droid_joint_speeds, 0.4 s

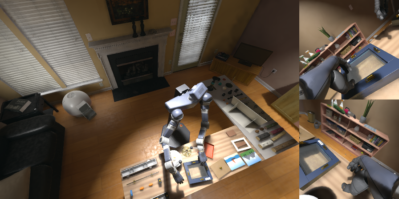R joints 62 55 -33 68 58 -86 -19, 534 -474 158, 0 26 -97, 100 2 0, 46, tips 15 17 125, 21 77 126, 3 78 126, -13 78 122, -28 80 109. L joints -27 46 -35 68 -7 -66 41, 542 -199 108, 22 -9 -97, -90 36 -24, 25, tips 16 -29 123, 23 -69 125, 6 -69 124, -10 -40 65, -22 -39 58. Torso joints 561. Base. Camera 518 -757 1587, -54 28 -79, 50 86 -3

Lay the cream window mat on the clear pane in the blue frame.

[0.00, 0.00, 0.00, -0.01, 0.00, 0.00, 0.00, 0.52, 0.000, 0.000, 0.000, 0.000, 0.000, 0.000, 0.000, 0.000, 0.000, 0.000, 0.000, 0.000, 0.000, 0.000, 0.000, 0.55, -0.29, 0.03, 0.59, 0.24, -0.21, -0.48, 0.66, -0.002, 0.017, 0.006, 0.003, -0.005, 0.003, 0.000, -0.004, 0.003, 0.000, 0.001, 0.001, -0.001, 0.001, 0.002, -0.002, 0.000, 0.000, 0.000]
